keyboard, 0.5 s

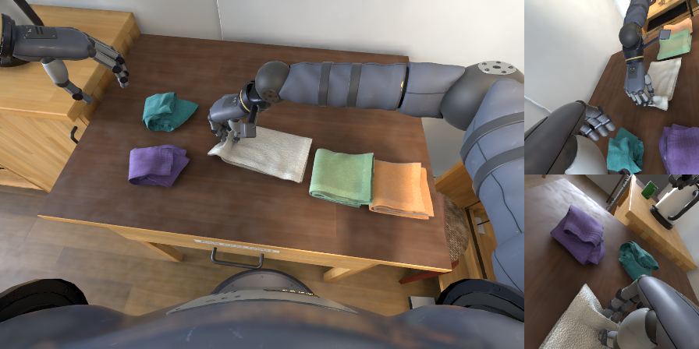R -85 528 389, -2 100 1, -96 -3 29, 13, tips 14 31 125, 21 58 126, 4 59 125, -13 54 122, -28 56 109. L -301 354 374, 12 99 7, -86 14 -50, 56, tips 15 -11 124, 21 -82 125, 4 -82 125, -12 -82 122, -28 -85 109. Base. Head 0 62. Camera 1347, 0 88 47, 100 0 0

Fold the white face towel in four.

R> d5 s1 x13 thumb 0 -2 0 index 0 -7 0 middle 0 -7 1 ring 1 -4 0 little 0 -5 0
